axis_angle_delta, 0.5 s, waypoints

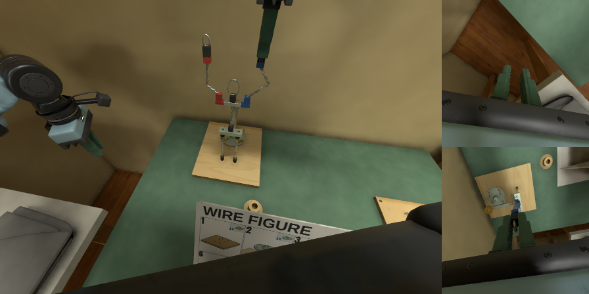R 519 -150 401, 0 0 -100, -94 35 0, 11. L 538 281 161, -1 0 -100, -99 -17 1, 17. Base. Head -10 52. Camera 202 -13 529, 61 -11 -79, -17 -98 0

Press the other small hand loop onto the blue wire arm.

right position: 0.0 0.0 -0.7; rotation: 0.32 -0.85 0.41 0.1; gripper: 0.0
left position: 0.0 0.0 0.0; rotation: -0.14 0.96 0.25 0.1
base: 0.0 0.0 0.0
